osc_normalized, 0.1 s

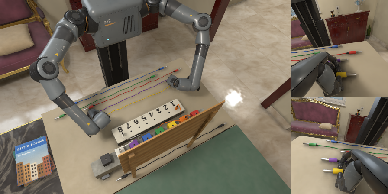R 386 -350 840, -3 -43 -90, -96 28 -10, 0, tips 16 33 107, 25 56 108, 6 44 66, -13 41 59. L 383 266 840, -6 42 -90, 95 31 9, 0, tips 16 -32 107, 25 -54 109, 6 -44 66, -13 -42 58. Base. Camera 931 -297 1896, -44 26 -86, 47 88 3

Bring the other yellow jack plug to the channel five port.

[0.008, 0.010, 0.052, 0.010, -0.012, -0.014, 1.00, -0.003, -0.011, 0.012, 0.000, 0.010, 0.015, 0.000, 0.000, 0.000, 0.000, 0.003, -0.008, 0.009, -0.010, 0.049, -0.005, -0.008, 0.007, 1.00, 0.000, 0.018, 0.013, 0.003, -0.016, 0.014, 0.000, 0.000, -0.013, 0.000, 0.000, 0.000, 0.000, 0.000, 0.000]
